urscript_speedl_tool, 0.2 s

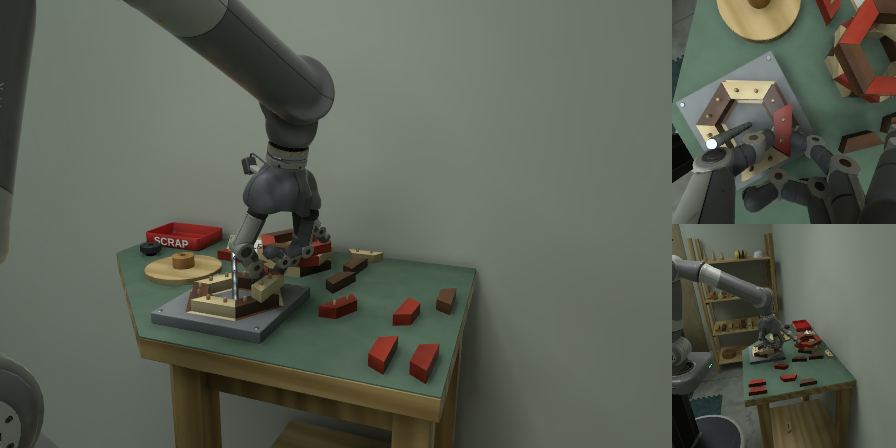R -100 272 777, -17 96 20, 77 0 63, 19, tips 0 -24 176, 30 126 155, 0 18 178, -30 -25 119. Camera 336, 0 25 97, 100 -1 0

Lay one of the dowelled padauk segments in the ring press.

speedl(in_tool([0.000, 0.000, 0.000, 0.00, 0.00, 0.00]), a=5)
rq_move(249)
set_thumb([0.000, 0.000, 0.000])
set_index([0.000, 0.000, 0.000])
set_middle([0.000, 0.000, 0.000])
set_ring([0.000, 0.000, 0.000])
